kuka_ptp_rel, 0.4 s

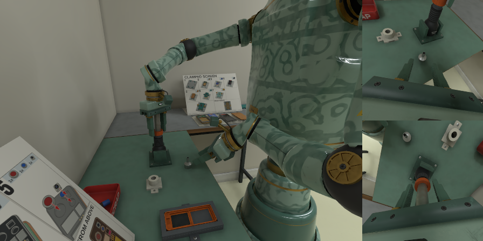R joints 82 18 -102 83 105 -87 134, 475 -68 123, 0 0 -100, 66 75 0, 50. L joints 31 31 -92 117 -1 -78 -82, 326 19 52, 68 -36 -64, -46 -89 0, 46. Torso joints 408. Base. Camera 400 539 374, -2 -94 -33, -100 3 -2

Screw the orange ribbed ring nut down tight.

R: PTP_REL {A1 -2.46, A2 0.39, A3 3.87, A4 -0.26, A5 -0.83, A6 -3.46, A7 -43.82}
L: PTP_REL {A1 0.01, A2 0.02, A3 0.02, A4 0.08, A5 0.05, A6 -0.06, A7 -0.03}
